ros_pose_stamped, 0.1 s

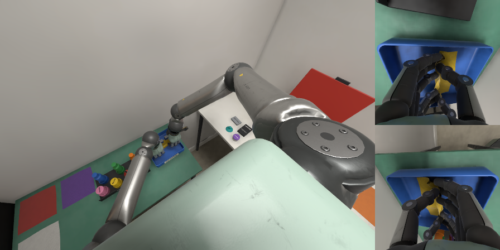R 515 -184 35, 20 10 -98, -98 -2 -20, 0, tips 0 -5 143, 23 2 145, 0 11 147, -23 3 145. L 506 -77 32, 19 -4 -98, 98 5 19, 0, tips 0 6 144, 23 -1 145, 0 -11 148, -23 -3 145. Base. Camera 116 -41 806, 48 -32 -82, -55 -83 0
right_pose: {position: {x: 0.5146, y: -0.1843, z: 0.0350}, orientation: {x: -0.713, y: 0.692, z: -0.035, w: 0.105}}
right_gripper: {position: 0.0000}
right_thumb: {thumb_x: 0.0000, thumb_y: -0.0053, thumb_z: 0.1431}
right_index: {index_x: 0.0230, index_y: 0.0023, index_z: 0.1445}
right_middle: {middle_x: 0.0000, middle_y: 0.0114, middle_z: 0.1470}
right_ring: {ring_x: -0.0230, ring_y: 0.0031, ring_z: 0.1447}
left_pose: {position: {x: 0.5060, y: -0.0774, z: 0.0324}, orientation: {x: 0.685, y: 0.721, z: 0.054, w: 0.084}}
left_gripper: {position: 0.0000}
left_thumb: {thumb_x: 0.0000, thumb_y: 0.0060, thumb_z: 0.1436}
left_index: {index_x: 0.0230, index_y: -0.0014, index_z: 0.1447}
left_middle: {middle_x: 0.0000, middle_y: -0.0113, middle_z: 0.1478}
left_ring: {ring_x: -0.0230, ring_y: -0.0026, ring_z: 0.1448}
base: {forward: 0.0000, left: 0.0000, turn_left: 0.000}

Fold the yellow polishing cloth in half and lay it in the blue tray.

right_pose: {position: {x: 0.5068, y: -0.1855, z: 0.0299}, orientation: {x: -0.713, y: 0.693, z: -0.030, w: 0.100}}
right_thumb: {thumb_x: 0.0000, thumb_y: 0.0005, thumb_z: 0.1405}
right_index: {index_x: 0.0230, index_y: 0.0022, index_z: 0.1445}
right_middle: {middle_x: 0.0000, middle_y: 0.0033, middle_z: 0.1440}
right_ring: {ring_x: -0.0230, ring_y: 0.0035, ring_z: 0.1448}
left_pose: {position: {x: 0.4987, y: -0.0778, z: 0.0265}, orientation: {x: 0.686, y: 0.722, z: 0.049, w: 0.079}}
left_thumb: {thumb_x: 0.0000, thumb_y: -0.0012, thumb_z: 0.1402}
left_index: {index_x: 0.0230, index_y: -0.0017, index_z: 0.1447}
left_middle: {middle_x: 0.0000, middle_y: -0.0024, middle_z: 0.1441}
left_ring: {ring_x: -0.0230, ring_y: -0.0015, ring_z: 0.1449}
base: {forward: 0.0000, left: 0.0001, turn_left: 0.000}
